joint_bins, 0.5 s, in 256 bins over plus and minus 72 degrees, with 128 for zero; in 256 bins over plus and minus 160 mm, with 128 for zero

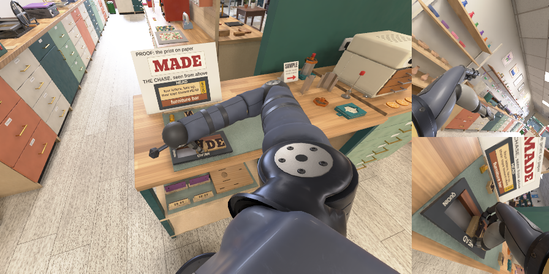R joints 68 63 -87 129 38 -114 84, 397 -362 45, -30 -40 -86, 84 -55 -4, 29, tips 14 16 124, 15 77 125, 6 45 63, -11 43 56, -22 42 51. L joints 8 29 -10 138 -33 -50 127, 532 252 321, 90 -41 13, -35 -88 -33, 96, tips 15 12 123, 21 -106 124, 4 -106 125, -13 -107 122, -28 -104 102. Torso joints 690. Base. Head -49 47. Camera 102 -60 542, 45 -52 -73, -76 -65 0

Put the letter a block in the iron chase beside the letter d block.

129 127 121 131 120 126 135 38 128 128 128 128 128 128 128 128 128 128 128 128 128 128 128 128 128 128 128 128 128 128 255 128 128 128 128 128 128 128 128 128 128 128 128 128 128 128 127 128 128 128 128 128
